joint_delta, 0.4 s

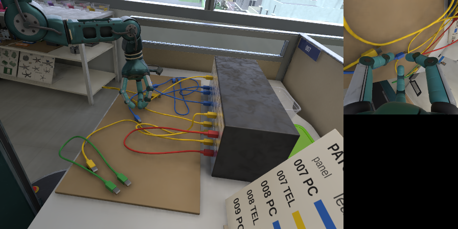R joints 10 -4 96 -3 -82 114, 328 -142 53, -25 -59 -77, -52 -59 62, 30, tips 0 -26 152, 19 11 152, -19 11 152. Torso joints 762. Base. Camera 35 -687 442, 52 64 -57, 81 -59 7

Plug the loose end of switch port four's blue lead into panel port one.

R488394626528621509493t500505500i498498499m502499499 B500500500
